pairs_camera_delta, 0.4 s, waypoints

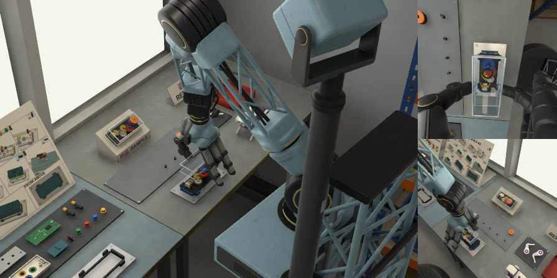R -32 71 2043, -3 74 67, 81 41 -42, 50, tips 0 -39 164, 30 105 172, 0 35 163, -30 103 174. Camera 2237, 1 -78 -63

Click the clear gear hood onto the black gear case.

position x=+2 y=+4 z=+3 rotation rx=-0.1 ry=+0.3 rz=-0.2 grip=-15 thumb thumb_x=+0 thumb_y=+10 thumb_z=-3 index index_x=+0 index_y=+4 index_z=-3 middle middle_x=+0 middle_y=-13 middle_z=-4 ring ring_x=+0 ring_y=+4 ring_z=-3
